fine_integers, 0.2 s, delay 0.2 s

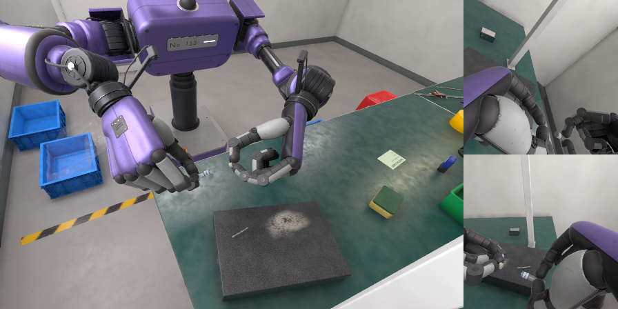R 978 -304 140, 29 56 -77, 95 -28 15, 0, tips 31 67 196, 33 95 197, 12 79 110, -18 76 97, -39 74 88. L 1001 -212 168, -22 -92 -33, -95 12 28, 0, tips 29 -66 196, 31 -95 199, 12 -79 110, -18 -76 97, -39 -74 89. Camera 1315 -426 590, -59 39 -71, 47 88 9
97777,-30410,14001,-21381,-16812,-8909,0,3100,6684,19589,3304,9520,19713,1154,7901,10955,-1756,7564,9728,-3915,7369,8821,100059,-21213,16813,14420,-13400,6916,0,2869,-6591,19585,3140,-9513,19879,1159,-7929,10957,-1805,-7610,9743,-3899,-7357,8861

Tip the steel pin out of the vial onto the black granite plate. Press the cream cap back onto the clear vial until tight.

97214,-30194,13814,-21261,-16543,-8592,0,3159,8105,18981,3500,7969,18796,1155,7899,10965,-1774,7582,9674,-3855,7376,8866,100055,-21624,16548,14461,-13352,6984,16,2973,-7592,19135,3339,-8462,19329,1159,-7929,10857,-1841,-7640,9664,-3795,-7350,8918
